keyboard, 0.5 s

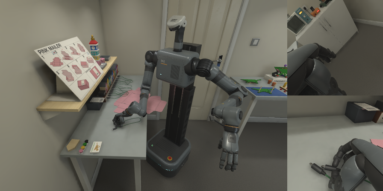R -202 745 796, -28 88 -38, -74 6 67, 1, tips 18 32 107, 25 55 109, 6 44 72, -13 40 64. L 395 625 448, 0 100 0, 28 0 96, 96, tips 17 13 122, 29 -106 123, 6 -107 125, -18 -107 121. Base. Camera 743, 0 51 86, 100 0 0

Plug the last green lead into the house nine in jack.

R> d1 r16 x1 index 0 1 0 middle 0 0 -5 ring 0 1 -4
